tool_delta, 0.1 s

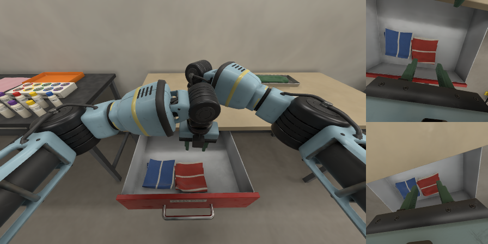R 51 366 395, -1 100 -8, 100 1 -6, 48. L 45 367 259, 0 99 12, 100 1 -7, 48. Base. Head 0 43. Camera 1290, 0 68 73, 100 0 0

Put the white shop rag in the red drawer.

R500496500500500494500 L500504500500500494500 E500501
